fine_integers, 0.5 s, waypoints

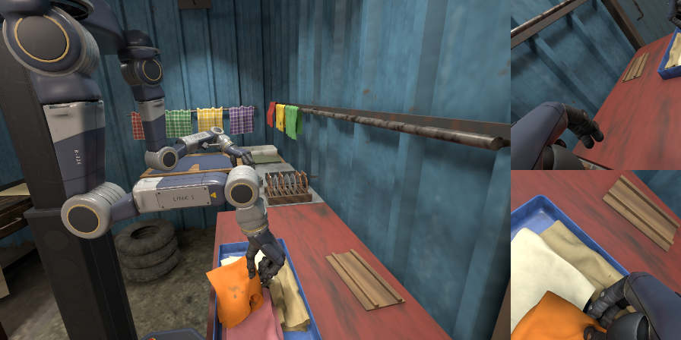R 386 -212 889, -42 0 -91, 90 11 -42, 0, tips 17 44 122, 23 57 125, 6 54 124, -10 43 56, -22 42 51. L 403 316 973, 27 -26 -93, -66 65 -37, 45, tips 15 -17 124, 24 -77 125, 7 -77 125, -10 -40 66, -21 -39 60. Base. Camera 359 -689 1290, 8 95 -29, 99 -10 -5
38604,-21199,88857,-18597,-20802,4151,0,1653,4368,12245,2328,5683,12516,576,5375,12439,-1028,4290,5583,-2188,4181,5107,40278,31602,97250,-11414,27156,-5275,4511,1485,-1690,12426,2369,-7679,12521,653,-7724,12532,-958,-4045,6589,-2131,-3873,5961,0,0,0

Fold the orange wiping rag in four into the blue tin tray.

41588,-21188,87464,-18742,-19876,4934,0,1760,5769,11644,2203,4870,12185,539,4602,12033,-1077,4329,5598,-2121,4162,5143,40270,31590,97249,-11414,27157,-5283,4546,1492,-1665,12426,2367,-7634,12520,648,-7653,12527,-960,-4050,6604,-2077,-3961,5932,6,-2,0
